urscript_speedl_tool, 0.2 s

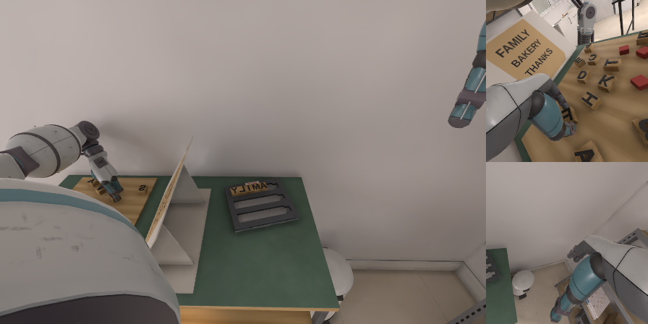R 324 118 302, 0 100 0, 75 0 66, 119, tips 21 -14 152, 30 130 154, 6 130 155. L -516 638 633, 2 100 -1, -78 3 62, 19, tips 22 -30 153, 23 -84 155, 9 -53 89. Base. Camera 1492, 0 60 80, 100 0 0

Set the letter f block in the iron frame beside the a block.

speedl(in_tool([0.000, 0.000, 0.000, 0.00, 0.00, 0.00]), a=5) # right
rq_move(0) # right
set_thumb([0.000, 0.000, 0.000]) # right
set_index([0.000, 0.000, 0.000]) # right
set_middle([0.000, 0.000, 0.000]) # right
speedl(in_tool([-0.010, -0.010, -0.085, 0.00, 0.00, -0.09]), a=5) # left
rq_move(247) # left
set_thumb([-0.002, 0.014, 0.004]) # left
set_index([-0.002, -0.009, 0.004]) # left
set_middle([0.000, -0.001, -0.018]) # left
set_base([0.000, 0.000, 0.00])
